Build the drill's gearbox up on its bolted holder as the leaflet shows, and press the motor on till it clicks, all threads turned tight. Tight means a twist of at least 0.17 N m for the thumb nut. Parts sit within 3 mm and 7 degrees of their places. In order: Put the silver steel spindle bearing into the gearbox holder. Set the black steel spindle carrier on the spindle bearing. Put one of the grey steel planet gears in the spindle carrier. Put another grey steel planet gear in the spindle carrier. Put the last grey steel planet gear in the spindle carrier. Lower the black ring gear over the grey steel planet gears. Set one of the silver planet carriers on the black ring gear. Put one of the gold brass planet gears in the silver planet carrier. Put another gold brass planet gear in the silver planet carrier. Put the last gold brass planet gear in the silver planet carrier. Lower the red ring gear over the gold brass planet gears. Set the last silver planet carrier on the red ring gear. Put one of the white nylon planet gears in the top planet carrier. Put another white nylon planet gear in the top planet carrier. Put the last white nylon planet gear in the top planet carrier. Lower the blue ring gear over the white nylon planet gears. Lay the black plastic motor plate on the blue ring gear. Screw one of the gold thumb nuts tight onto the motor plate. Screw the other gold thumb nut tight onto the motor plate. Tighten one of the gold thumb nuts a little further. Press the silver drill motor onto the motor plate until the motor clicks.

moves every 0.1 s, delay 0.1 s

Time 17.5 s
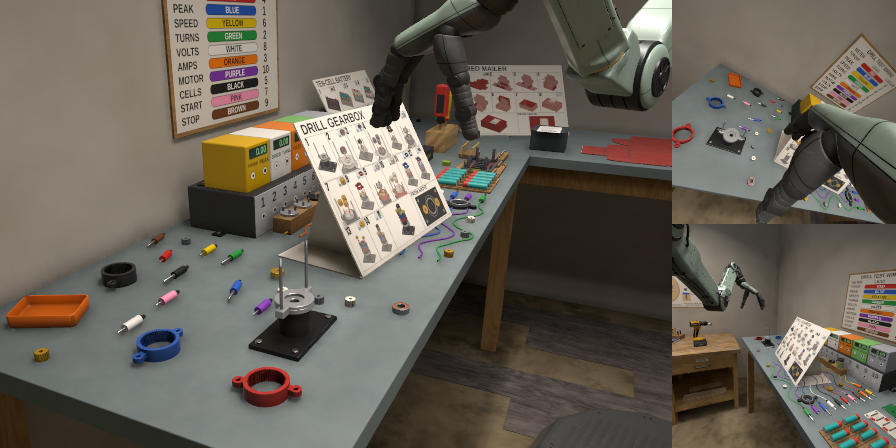C520 R530532440500600500423500564115t519487648i527625649m505626650r484626645e611519474

hold
B504500502
B513500506
B526500511
B538501516
B546501520
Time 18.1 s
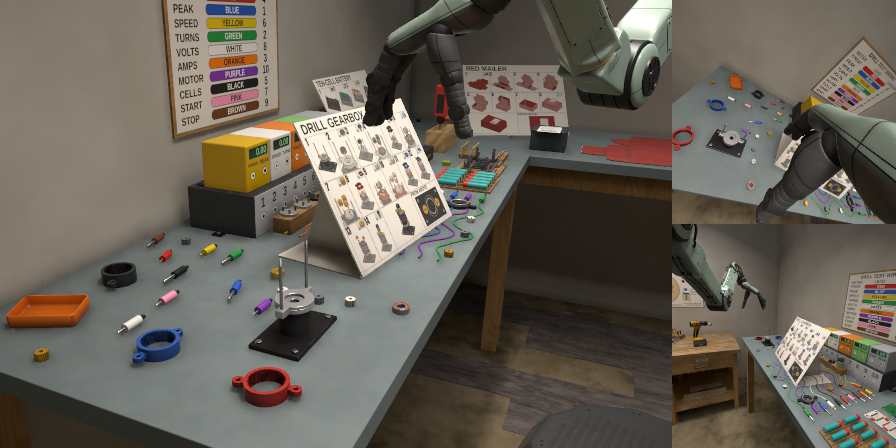C520 R526532441500600500421499562115t519487648i527625649m505626650r484626645e607519476

B550501520
R500500500 B552501521
B550501522
B544501519
B535500515
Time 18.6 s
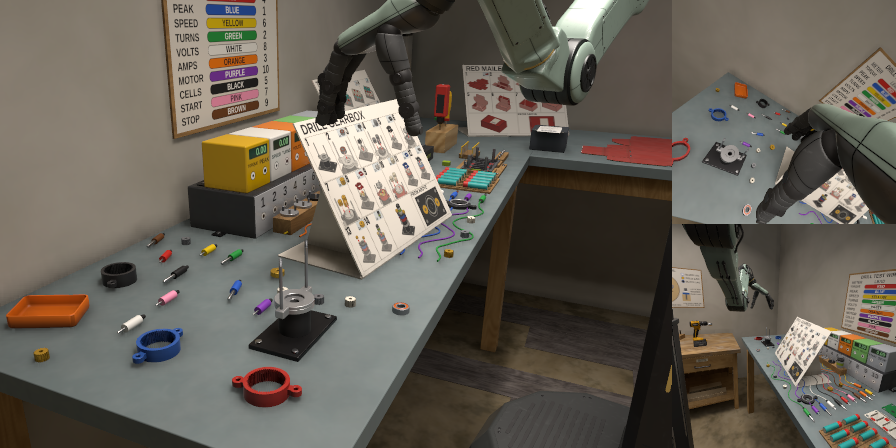C520 R510532445500600500417500555115t519487648i527625649m505626650r484626645e589519486

B524500509
B511500505
hold
hold
hold
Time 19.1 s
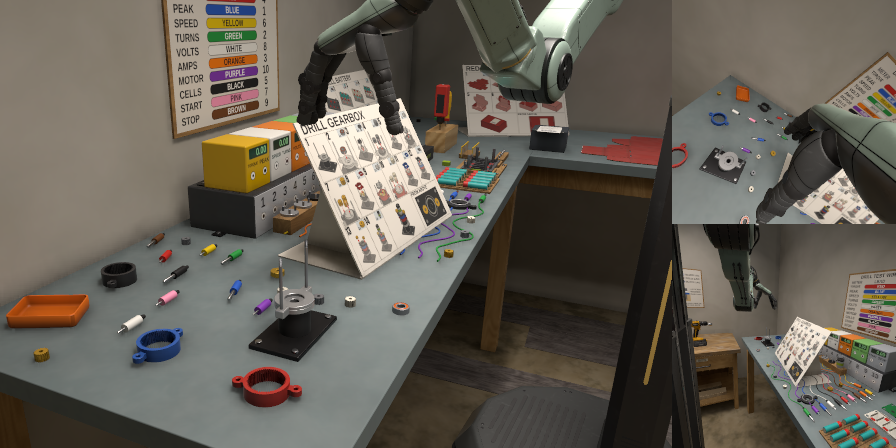C520 R506532446500600500415500553115t519487648i527625649m505626650r484626645e582519490

hold
hold
hold
hold
hold
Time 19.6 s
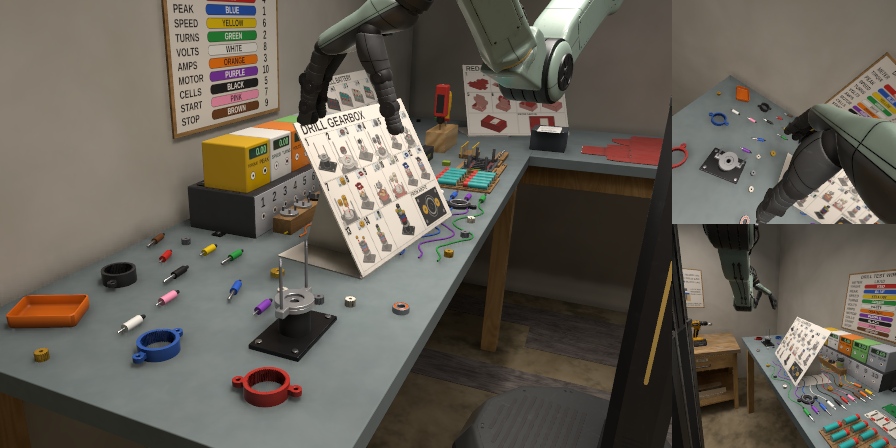C520 R506532446500600500415500553115t519487648i527625649m505626650r484626645e582519490

hold
hold
Ri499500500m500496500
Ri497500500m500472496r500482501
Ri494500500m501440475r500449490
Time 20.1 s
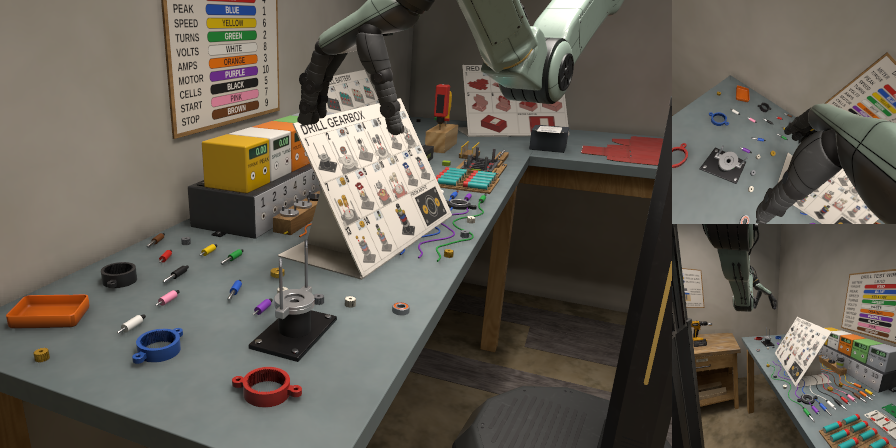C520 R506532446500600500415500553115t519487648i527625649m505623650r484626645e582519490

Ri494500499m502438453r502426457
Rm502459449r503443438
Ri498501499m502484468r503474446
hold
Rm501498493
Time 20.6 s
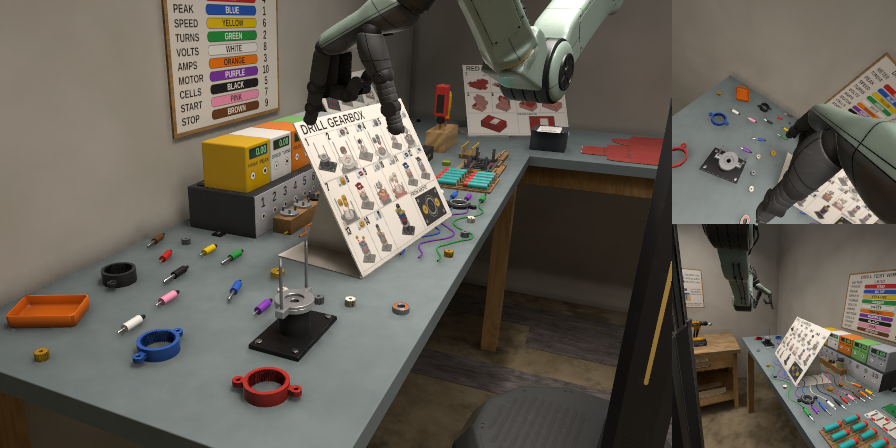C520 R506532446500600500415500553080t520487647i520620650m508553595r487548584e582519489

Rt500501500i499501500
R503507502500497500500t500504501i499497500m500500496
R506517503500494500500t500507501i500494500r500501500
R509528505500491500500t500510501i500491500
R512536506500487500500t500511500i500490499
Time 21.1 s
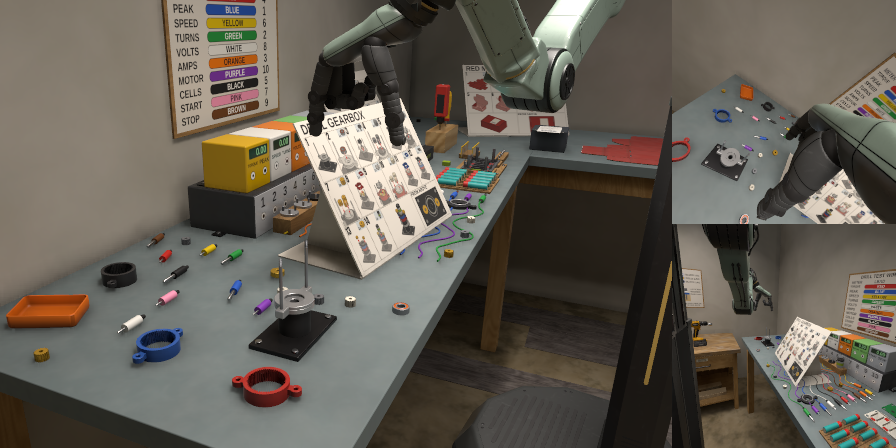C520 R508537447500600500412500547072t520492649i520615650m508553590r487548580e583523491

R514542507500485500500t500511500i500490500
R514545508500484500500t500511500i500490497
R515546508500484500500t500510499i500490491
R515546508499484500500t500510494i501489485
R515546508499484500500t500511486i502491483
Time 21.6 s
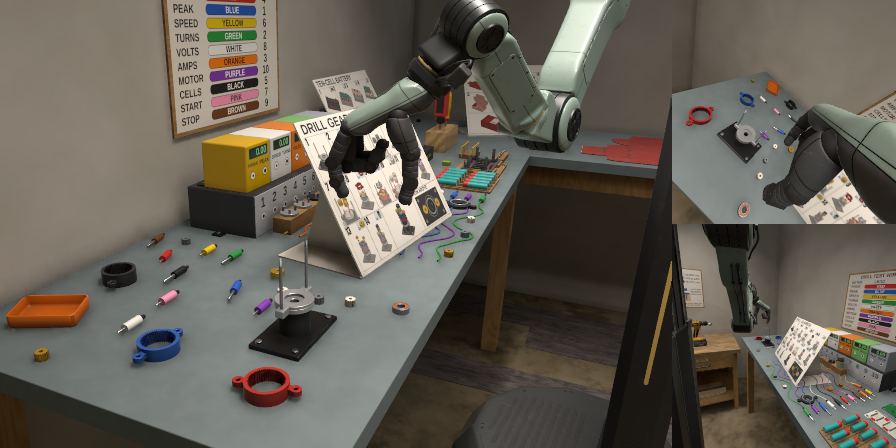C520 R515562451500600501402500519046t520510648i520597644m508553590r487549580e594543505

R515546508500484500500t501511482i502491489
R515546507500484500500t502508485i501496495
R515546507499484500500i501496499
R515543507499485500500t501504498
R513539507499486500500t500503500
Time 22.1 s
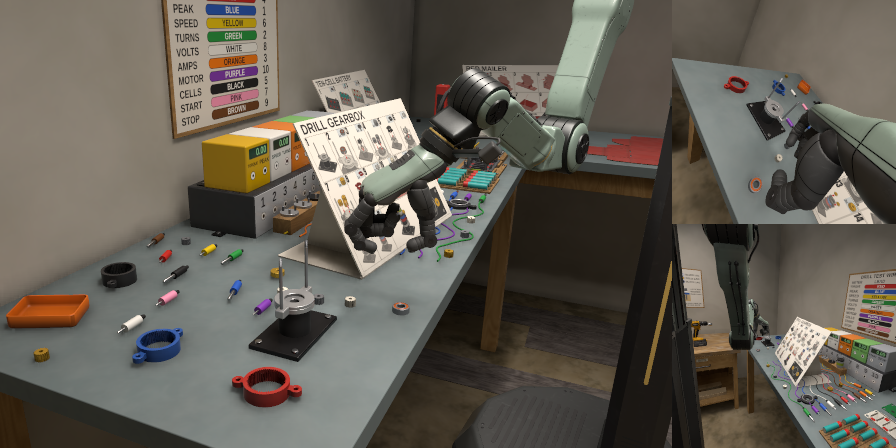C520 R524590455500600501401500485026t522524628i523586630m508553590r487549580e609558524

R510531505499489500500
R507522504500493500500t500502500
R504512502500496500500i500498500r500500499
Rt501500500i499500500
Rt500501500
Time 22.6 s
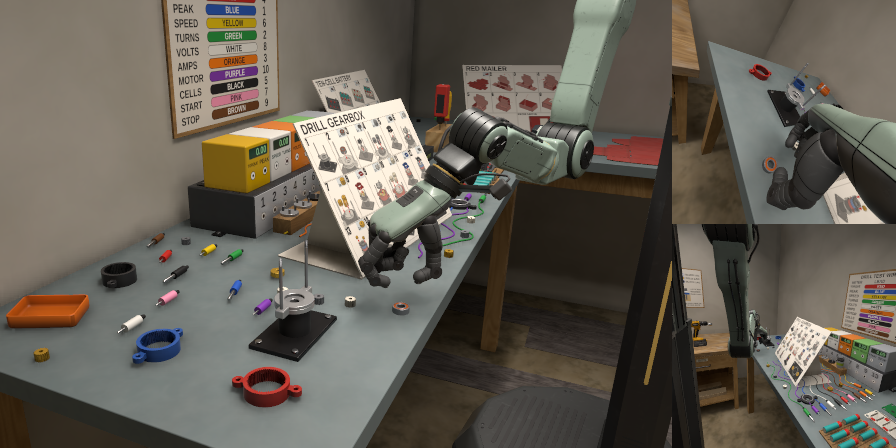C520 R528600457500600500404500473022t522527629i522585630m508553590r487549579e614561530

Ri500501500
Rr500500501
R500505500
R501511499
R501514499
R500513499
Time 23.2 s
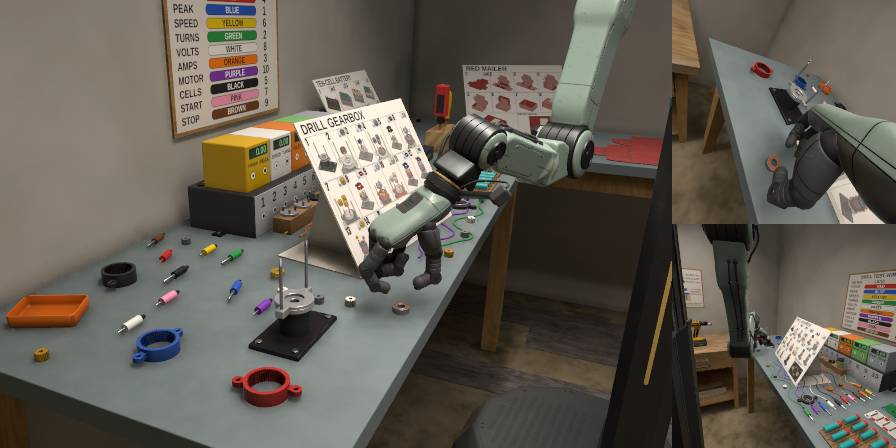C520 R528603457500600500404500473022t522528629i523585630m508553590r487549580e614561531

R500512500
R500512500
R501512500
R500511500
R500507500
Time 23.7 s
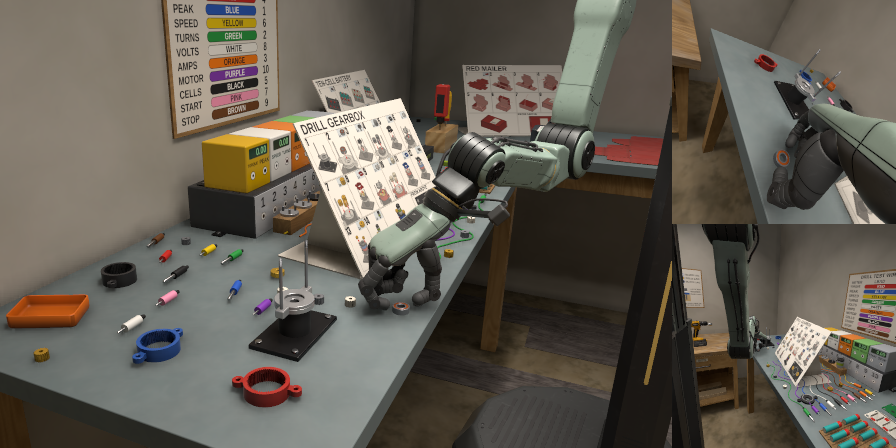C520 R528611456500600500404500473022t522528629i523585630m508553590r487549580e615562531

R500502500
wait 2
Rt500503500i500498501
Rt500505500i500496501
Ri500495501
Ri501495500
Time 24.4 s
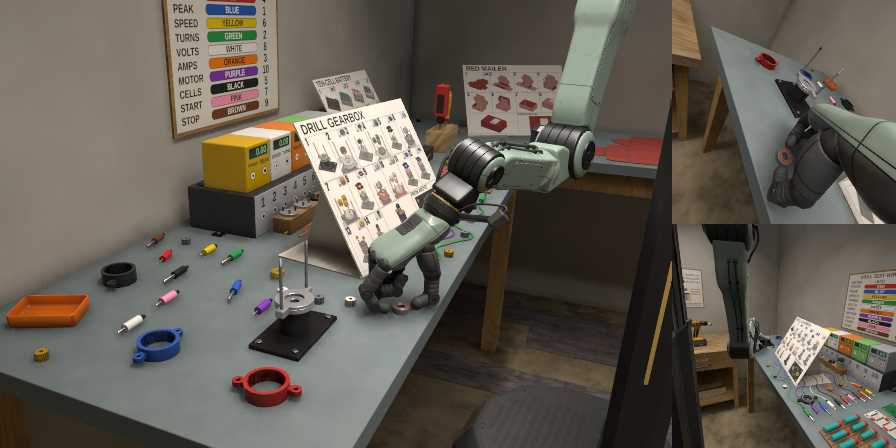C520 R528611456500600500404500473019t522530629i523584630m508553590r487549580e615562531

Ri501495500
Rt500501500i501495500
Rt500502500i500495500
Rt500503500i499500500
Rt500500499i500499499r500500499
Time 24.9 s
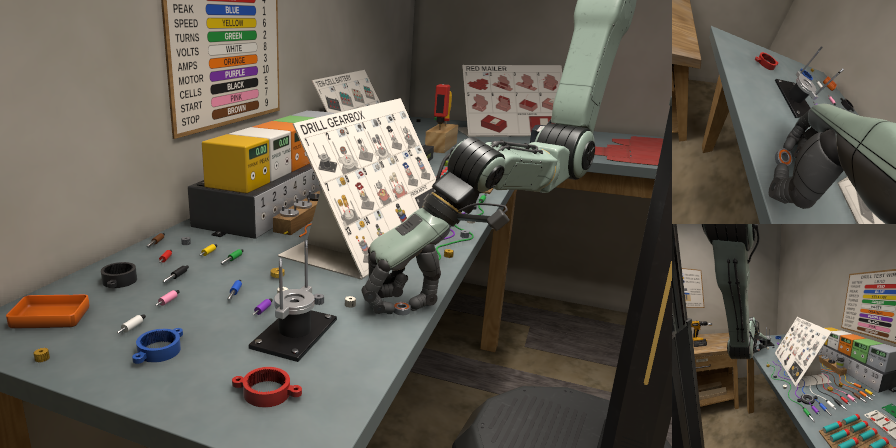C520 R528611456500600500404500473012t522533629i524577631m508552590r487549580e615562531

Rt501502498i501497498m500500496r500500496
hold
Rt500503499m500500496r500500496
R500498500i500496499m500500496r500500497
R500494500m500500496r500500497
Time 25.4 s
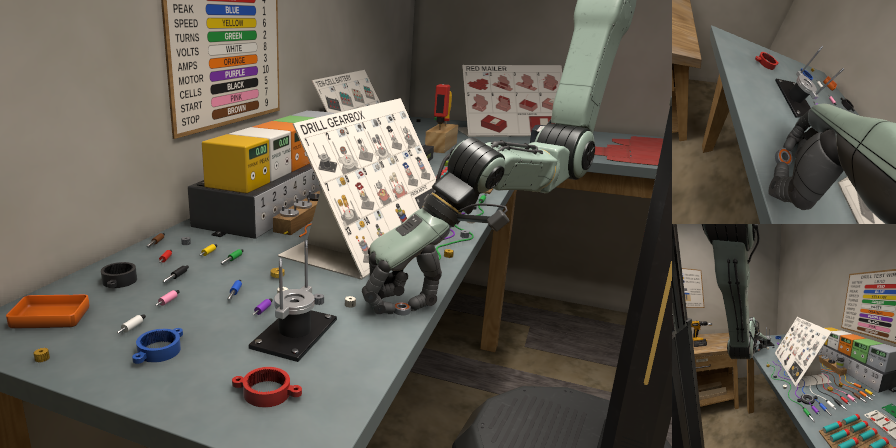C520 R528612456500600500404500473011t523534628i524576630m508553586r487549576e615562531

R500490500m500500496r500500497
R499488500m500500496r500500497
R499486499
R499481498m500501497r500501498
R496474494500501500500
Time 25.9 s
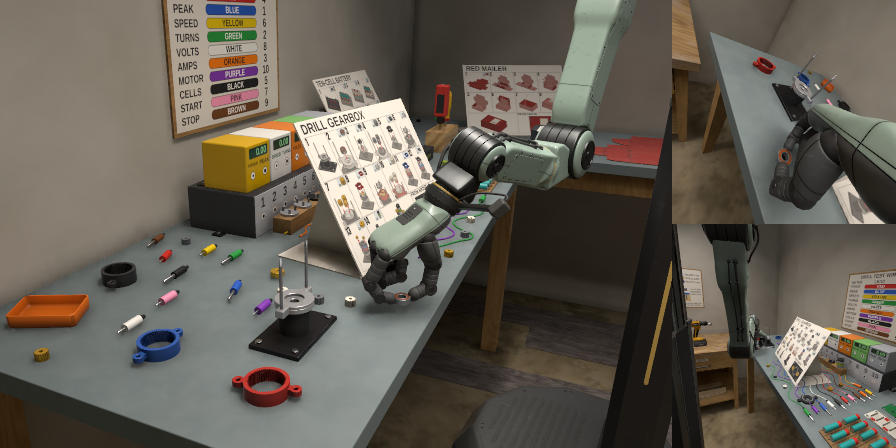C520 R528606456500600500404500473011t522535629i523576630m508553579r487549572e614561531

R491466488
R486462483r499501499
R480464478500501499500
R474467476
R468472476500501500500
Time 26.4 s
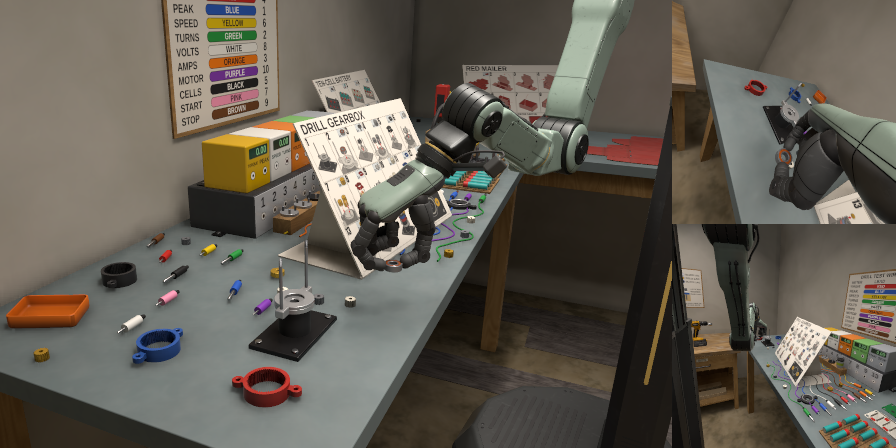C520 R522588449500600500403500474011t522535629i523576630m508554578r486550570e606556521

R463478479500502500500
R459485484
R456493489500501501500
R458504495500502501500
R463515500
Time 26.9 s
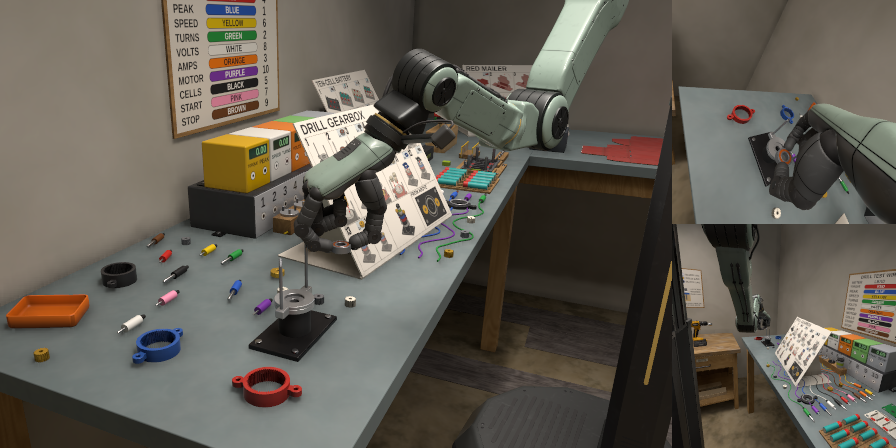C520 R498578438501600501403501477011t522535629i523576630m508554578r486551570e585538506

R472524502
R482527503
R491525502
R497518501
R500510501499501501500
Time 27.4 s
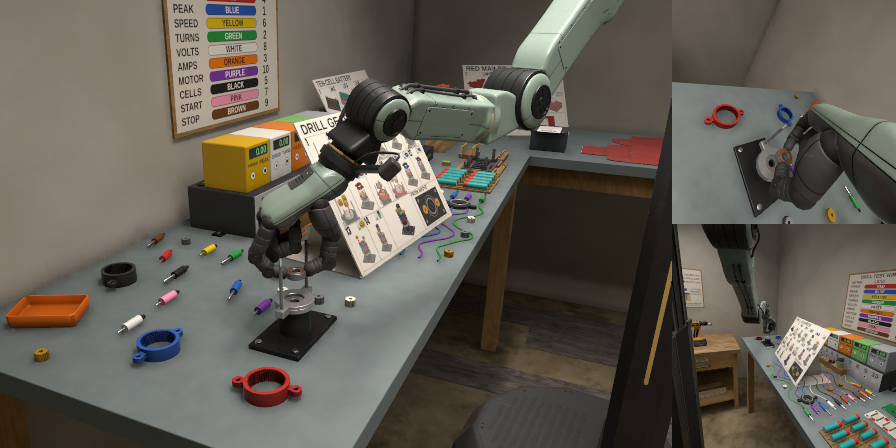C520 R487590438501600501402501478011t522535629i523576630m508554578r486551570e580533505

hold
hold
hold
R500505500500499501500
R500511499
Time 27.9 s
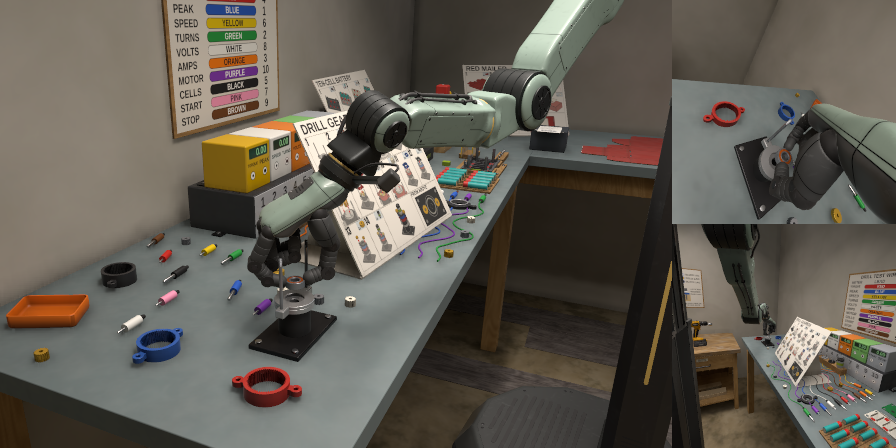C520 R487592438500600500402500479011t522535629i523576630m508554578r486551570e580534506

R500511500
R499508500
hold
hold
hold
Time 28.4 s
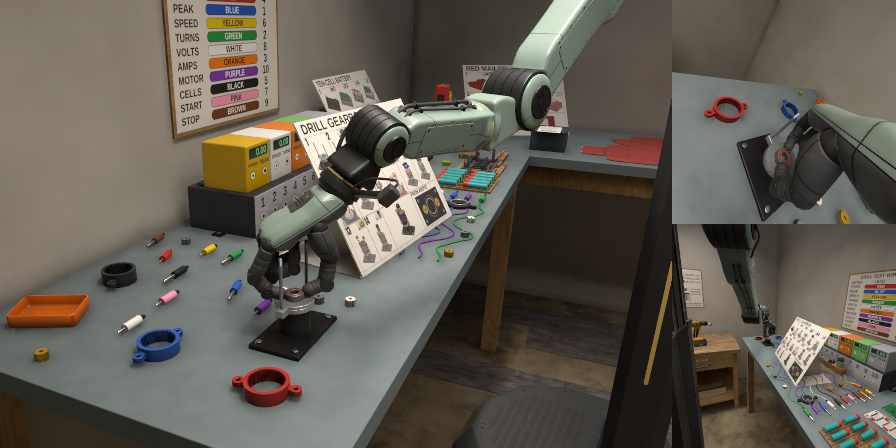C520 R486596438500600500402500478011t522535629i523576630m508554578r486551570e580533506

Ri501497499
Rt500501500i500499500
Rt500499500i500501500
hold
Rt500499500i500501500
Rt500499500i500501500
Rt500496501i499503500
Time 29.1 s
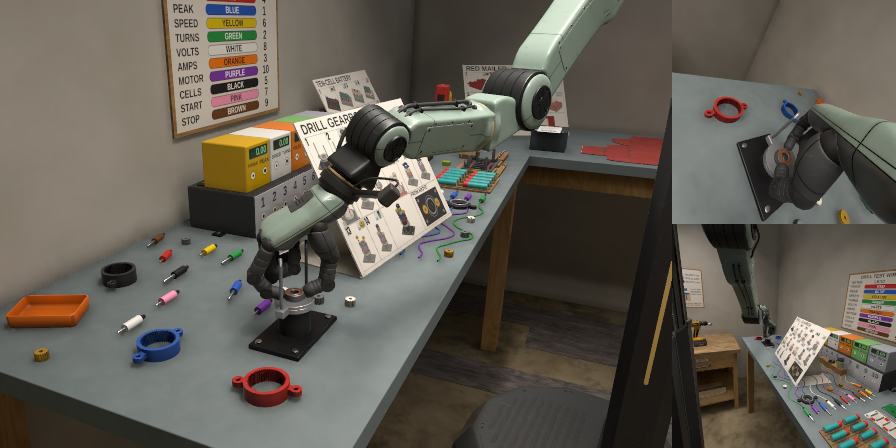C520 R487596438500600500402500478013t522533629i523578630m508554578r486551570e580533506

Rt500494500i499507500m500499503r500499503
Rt500496500m500499507r500499506
Ri499505500m500500507r500499507
R500499500i500503500m500500507r501499506
R500493500m500500505r501499504
